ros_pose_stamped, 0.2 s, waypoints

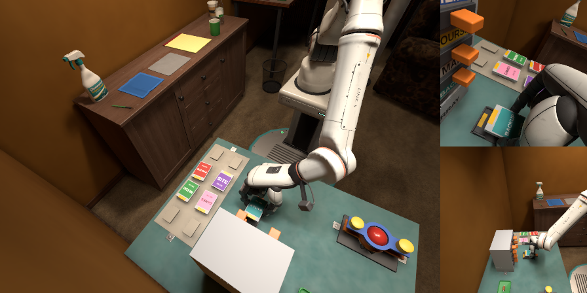R 674 85 44, 26 2 -97, 11 -99 1, 30, tips 21 31 177, 21 101 178, 9 64 89, -15 60 80, -31 59 72. Base. Camera 939 200 719, -46 -43 -78, -61 79 -7
pose: {position: {x: 0.6737, y: 0.0851, z: 0.0444}, orientation: {x: -0.990, y: -0.058, z: -0.130, w: 0.002}}
gripper: {position: 0.0297}
thumb: {thumb_x: 0.0214, thumb_y: 0.0314, thumb_z: 0.1768}
index: {index_x: 0.0207, index_y: 0.1006, index_z: 0.1781}
middle: {middle_x: 0.0090, middle_y: 0.0642, middle_z: 0.0886}
ring: {ring_x: -0.0145, ring_y: 0.0600, ring_z: 0.0795}
little: {little_x: -0.0314, little_y: 0.0590, little_z: 0.0724}
base: {forward: 0.0000, left: 0.0000, turn_left: 0.000}

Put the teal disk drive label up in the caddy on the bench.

pose: {position: {x: 0.6737, y: 0.0844, z: 0.0449}, orientation: {x: -0.989, y: -0.059, z: -0.133, w: 0.005}}
gripper: {position: 0.0143}
thumb: {thumb_x: 0.0231, thumb_y: 0.0512, thumb_z: 0.1727}
index: {index_x: 0.0234, index_y: 0.0810, index_z: 0.1734}
middle: {middle_x: 0.0090, middle_y: 0.0642, middle_z: 0.0885}
ring: {ring_x: -0.0149, ring_y: 0.0604, ring_z: 0.0791}
little: {little_x: -0.0304, little_y: 0.0591, little_z: 0.0729}
